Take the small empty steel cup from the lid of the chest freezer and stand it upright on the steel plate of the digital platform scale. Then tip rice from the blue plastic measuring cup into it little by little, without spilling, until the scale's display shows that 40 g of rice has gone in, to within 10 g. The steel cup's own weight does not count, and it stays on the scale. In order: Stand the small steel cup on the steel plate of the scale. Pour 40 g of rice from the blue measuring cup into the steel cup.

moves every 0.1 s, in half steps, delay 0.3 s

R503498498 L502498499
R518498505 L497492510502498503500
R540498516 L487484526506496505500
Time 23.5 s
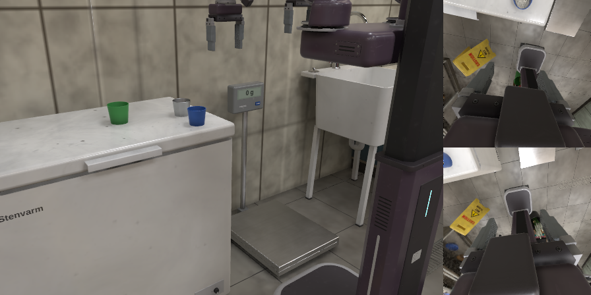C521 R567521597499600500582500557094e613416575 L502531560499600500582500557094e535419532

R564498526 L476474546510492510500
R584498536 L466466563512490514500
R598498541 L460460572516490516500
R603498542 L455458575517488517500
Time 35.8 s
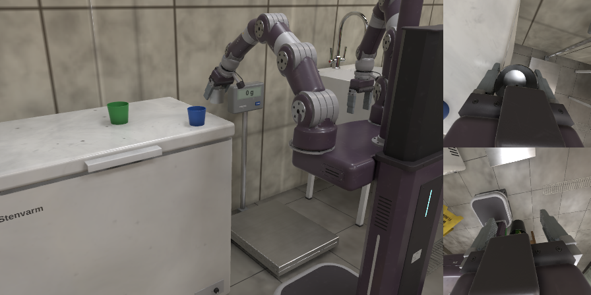C521 R642601631500600500582501557094e642493584 L494590647464583544578500563071e540516562

L598538524500508500500
L594546522502508499500
L590550520502508499500
L588558514499506498500
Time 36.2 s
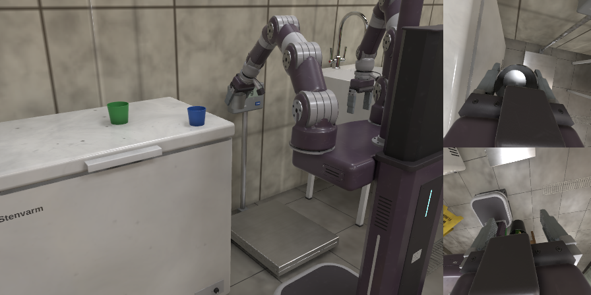C521 R642601631499600500582501557094e642493584 L517598653467583545582501557071e549518567

L587564512499506498500
L584564512502508499500
L580566510502508499500
L579570508502508499500
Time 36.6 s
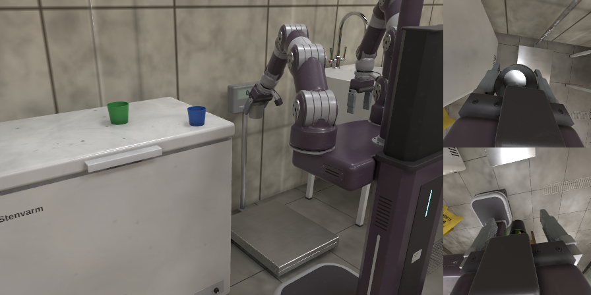C521 R642601631499600500582501557094e642493584 L537611658470583547585501553071e558524572

Re501502502 L578572506502508499500e541552523
L578572506500508500500
L575570506500508500500
L565562506502506499500
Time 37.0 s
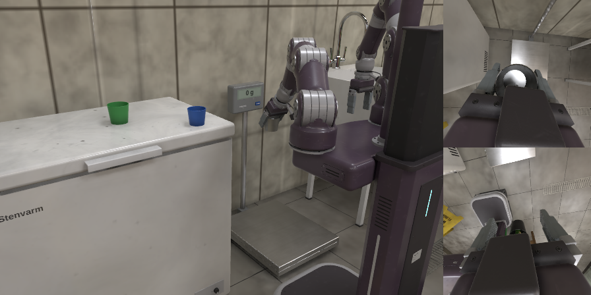C521 R642601631499600500582501557094e642493584 L555627661473583549587500549071e567535577

L554552504502506499500
L538538502
L524524500
L512508499502502499500
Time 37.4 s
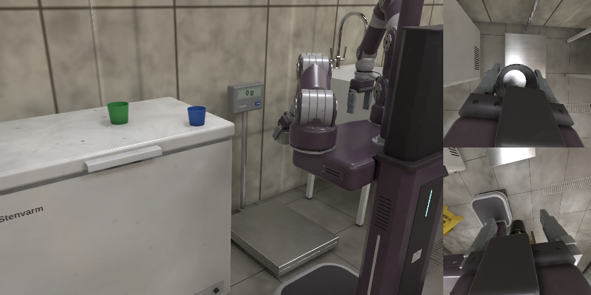C521 R642601631499600500582501557094e642493584 L571642663475583550590500544071e576548581

L503500498
hold
hold
hold
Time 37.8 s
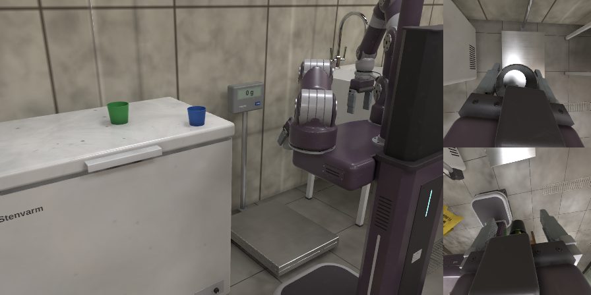C521 R642601631499600500582501557094e642493584 L576647663476583551591500543071e580555581

hold
hold
L499496498
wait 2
L499498498
R500502497 L499500498
R500508497e501506504 L499506498e502510499
R499514498e500514503 L500514497e502516499
R499520498e500522500 L500520497e501522502
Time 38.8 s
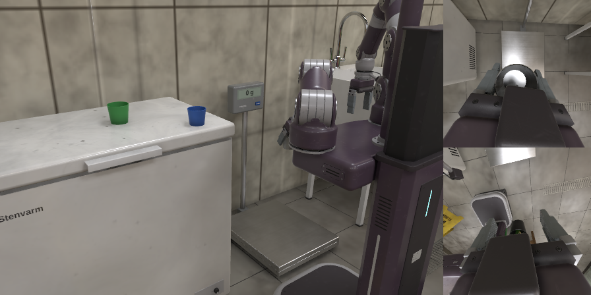C521 R642602631499600500582501557094e642493584 L575647663476583551591500542071e579555581

R500526497e501528502 L499524498e501526502
R500532497e501530504 L499530498e501532502
R499536498e500530507 L500536497e501538502
R499532498e501530504 L500532497e500534500
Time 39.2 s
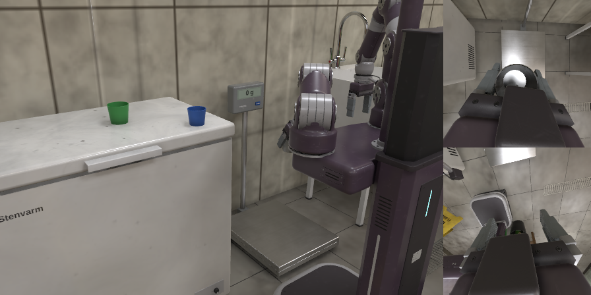C521 R642606631499600500582501557094e642496584 L576651663476583551591500543071e580558581

R500528497e500530500 L499528498e502532499
R499526496e500530500 L499526498e500530500
R498526497e500530500 L500526497e502530499
R499528498e501530502 L500526497e500530500
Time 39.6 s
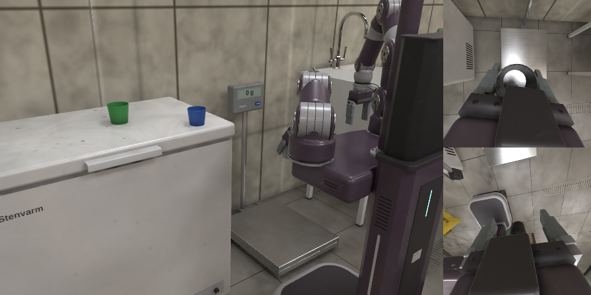C521 R642614631499600500582501557094e642503586 L576659663476583551591500542071e580565582

R500528497e501530502 L499526498e501530502
R500528497e501528502 L499528498e501530502
R499526498e501528502 L499526498e501528502
R499524498e501528502 L500524497e500528500
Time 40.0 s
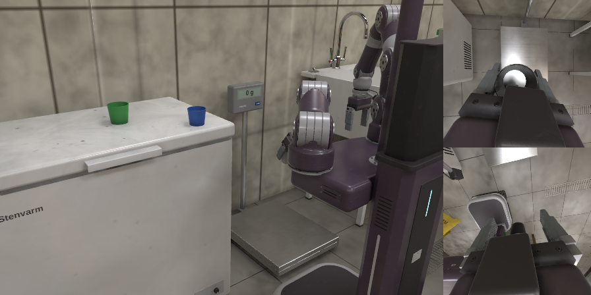C521 R642620631499600500582501557094e642510585 L576665663476583551591500542071e580572582

R499524498e500526500 L500522497e502528499
R500524497e501528502 L499522498e500528500
R500526497e501528502 L499524498e501528502
R499526498e501528502 L500526497e501528502
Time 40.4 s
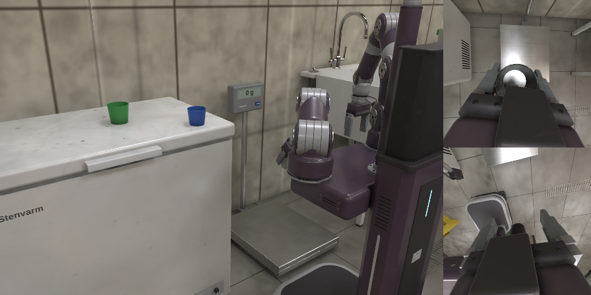C521 R642627631499600500582501557094e642516586 L575672663476583551591500543071e580578582

R499526498e501528502 L500526497e501528502
R500522497e500528497 L499522498e502528499
R500526497e500530500 L499526498e500530500
R499530498e501530504 L500528497e501532502
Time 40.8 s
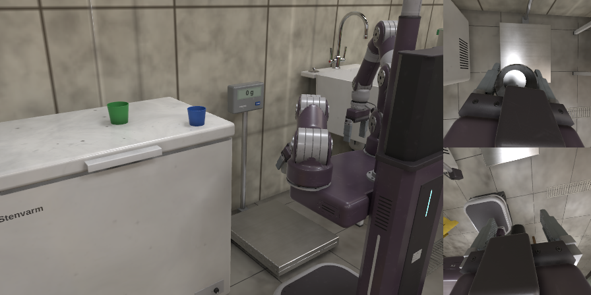C521 R642633631499600500582501557094e642522586 L575678663476583551591500543071e580585582

R499526498e501528502 L500526497e502530499
R499524498e500528500 L500524500e501528502
R500526497e500530500 L499528498e501530502
R500528497e501530502 L499528498e502532499
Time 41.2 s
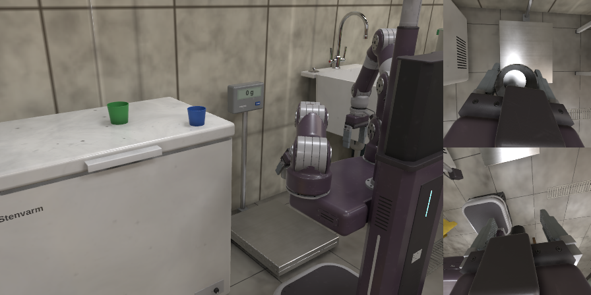C521 R642639631499600500582501557094e642528586 L575684663476583551591500543071e579591582

R499526498e500528500 L499522498e500526500
R499526498e501528502 L500524497e501526502
R500524497e500528500 L500524497e501528502
R500526497e501528502 L500524500e502530499
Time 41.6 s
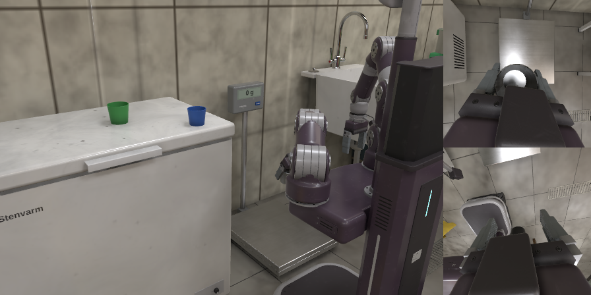C521 R642646631499600500582501557094e642535585 L575691663476583551591500542071e579598582

R499528498e501530502 L500526500e502532499
R499528498e501532502 L500530497e502532499
R499528498e501530502 L500530497e502530499
R502524499e500528500 L499524498e501526502
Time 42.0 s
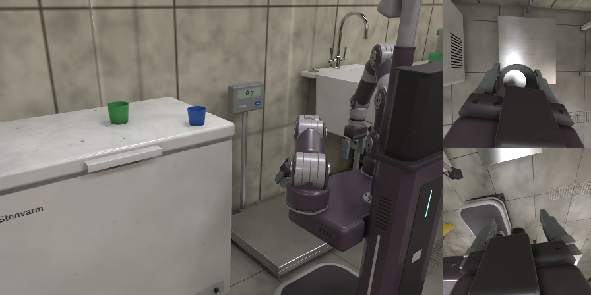C521 R642652631499600500582501557094e642541585 L575697663476583551591500542071e579604582

R502526499e501528502 L499524498e501526502
R499524498e500528500 L499522498e502526499
R499526498e500528500 L500524497e500528500
R499526498e500530500 L502526499e502530499
